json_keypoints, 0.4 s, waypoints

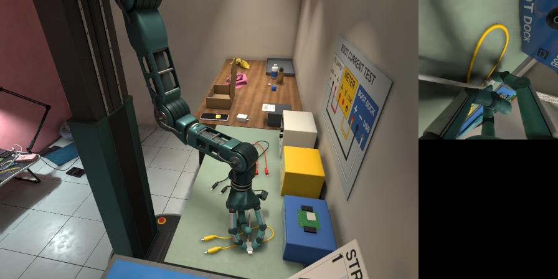R 432 -242 9, 25 -62 -74, 28 -68 67, 24, tips 0 29 107, 16 9 153, -12 7 151. Base. Camera 447 -690 629, -22 81 -54, 97 25 -2
{"arm": {"points": [401.2, -166.8, 98.0, 425.4, -226.5, -5.6, 438.0, -256.8, 24.3], "thumb": [0.0, 29.3, 106.8], "index": [15.8, 9.1, 153.4], "middle": [-12.1, 7.0, 151.4]}, "base": [0.0, 0.0, 0.000]}

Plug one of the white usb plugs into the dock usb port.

{"arm": {"points": [385.5, -176.5, 131.6, 431.5, -236.1, 37.1, 444.0, -252.6, 58.1], "thumb": [0.0, 29.4, 106.7], "index": [1.4, 0.5, 145.2], "middle": [2.1, -1.6, 142.7]}}
